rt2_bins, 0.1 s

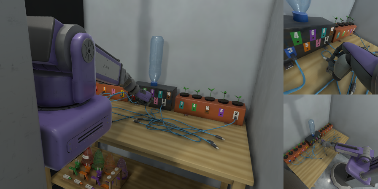R 690 -5 53, 40 12 -91, 40 -91 6, 0, tips 17 38 105, 19 57 103, 7 33 70, -8 29 64, -17 31 56. Base. Camera -305 -371 444, 89 35 -30, 38 -92 5

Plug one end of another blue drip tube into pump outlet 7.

0 135 121 125 127 127 105 255 129 128 127 128 128 129 128 128 128 128 128 128 128 128 128 128 128 128
